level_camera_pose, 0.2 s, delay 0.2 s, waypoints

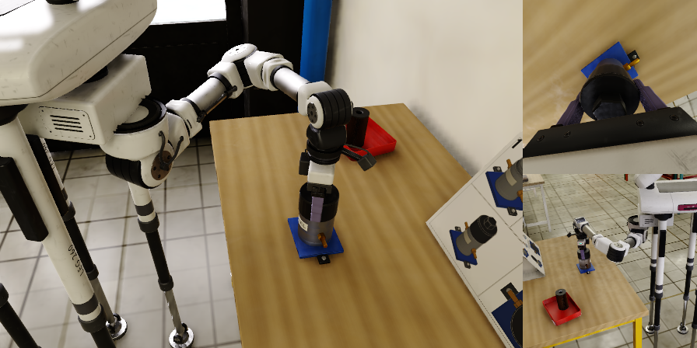R 120 586 634, 0 100 0, -20 0 -98, 83. Base. Camera 1535, 0 63 78, 100 0 0
R530647409500600500480500402083 B500500500

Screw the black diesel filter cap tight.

R530646409500600500470500404091
